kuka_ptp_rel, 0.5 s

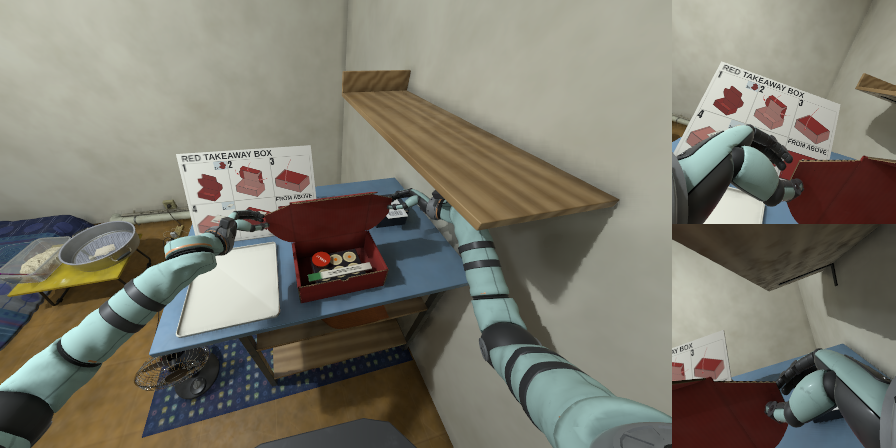R joints 34 27 15 83 84 -70 51, 630 -283 985, 28 86 -42, 95 -30 0, 19, tips 13 24 104, 18 54 105, 4 57 105. L joints 43 40 -36 103 33 -48 123, 607 84 987, 37 -83 -42, -91 -41 0, 22, tips 13 -23 104, 18 -57 105, 4 -57 105. Torso joints 255. Base. Head -11 36. Camera 139 -17 1387, 72 -15 -68, -19 -98 2

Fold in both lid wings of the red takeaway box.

R: PTP_REL {A1 -0.50, A2 -1.49, A3 -1.57, A4 2.83, A5 -2.97, A6 0.89, A7 2.67}
R: GRIP(18.9)
R: SET_thumb({thumb_x 0.1, thumb_y -1.3, thumb_z 0.1})
R: SET_index({index_x 0.0, index_y 1.9, index_z 0.2})
L: PTP_REL {A1 1.50, A2 -2.66, A3 -1.25, A4 -0.82, A5 -1.99, A6 -1.94, A7 2.03}
L: GRIP(17.3)
L: SET_thumb({thumb_x 0.2, thumb_y 0.1, thumb_z 0.7})
L: SET_index({index_x 0.2, index_y 0.9, index_z 0.3})
L: SET_middle({middle_x 0.0, middle_y 1.9, middle_z -0.2})
